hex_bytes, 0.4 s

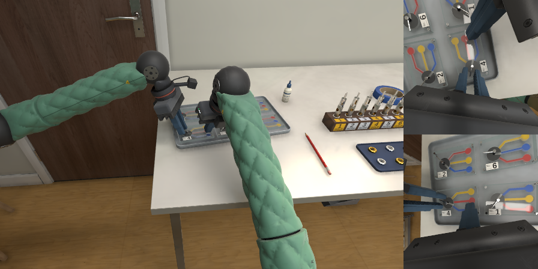R 23 462 584, -24 91 35, 93 11 35, 0. L -60 468 589, 33 94 -7, -22 0 -98, 15. Camera 497, 0 64 77, 100 0 0

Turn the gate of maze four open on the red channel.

7DE80884C800800800FF68048017EA800800800FFA
